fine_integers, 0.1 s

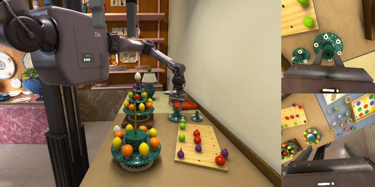R 394 -203 1352, 0 0 -100, 0 -100 0, 110. L 417 477 929, 0 0 -100, -99 16 0, 36. Base. Camera 562 -474 1290, -39 89 -25, 92 40 -2
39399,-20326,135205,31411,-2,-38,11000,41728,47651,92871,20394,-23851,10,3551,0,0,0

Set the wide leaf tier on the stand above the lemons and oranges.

39369,-20335,135210,31425,-1,-16,11000,41462,46404,96246,20797,-23480,13,13,-4,-9,-1
